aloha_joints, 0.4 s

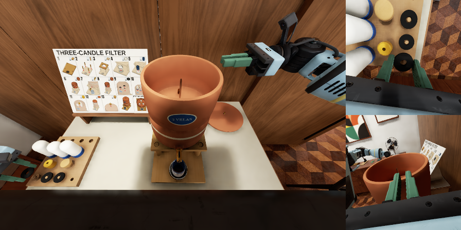R joints 109 58 -80 95 -11 56 -80, 515 -157 393, -2 100 -6, 100 2 0, 11. L joints 116 106 -110 108 91 -73 -97, 285 567 71, 0 -12 -99, -99 14 -1, 39. Torso joints 431. Base. Head 0 51. Camera 177 0 556, 63 0 -78, 0 -100 0
[2.025, 1.851, -1.928, 1.890, 1.585, -1.268, -1.690, 0.35, 1.901, 1.020, -1.389, 1.657, -0.188, 0.978, -1.392, 0.10, 0.431, 0.000, 0.000, 0.000, 0.001, 0.887]

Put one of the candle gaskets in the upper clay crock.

[2.097, 1.812, -1.820, 2.111, 1.601, -1.431, -1.433, 0.25, 1.898, 1.020, -1.390, 1.657, -0.187, 0.978, -1.395, 0.10, 0.432, 0.000, 0.000, 0.000, 0.002, 0.888]
